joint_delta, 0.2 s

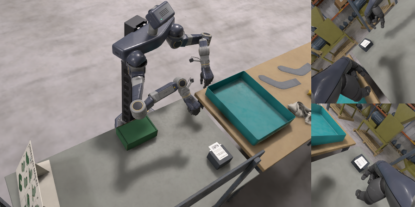R joints 43 84 -79 114 49 -86 67, 502 -129 242, 9 0 -100, 100 0 9, 18, tips 15 24 125, 15 70 126, 6 44 74, -10 41 66, -22 39 60. L joints 61 77 -75 125 69 -72 26, 423 131 241, 7 -5 -100, -82 57 -8, 18, tips 15 -24 124, 15 -69 125, 7 -44 75, -10 -40 66, -21 -39 60. Torso joints 589. Base. Camera 826 -1135 1528, -33 54 -77, 78 61 9

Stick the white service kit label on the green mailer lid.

R498499497499494501503500t500500500i500500500m500500500r499500500l500500499 L500500500501500500500501t500500500i500500500m500500500r500500500l501500500 B500500500
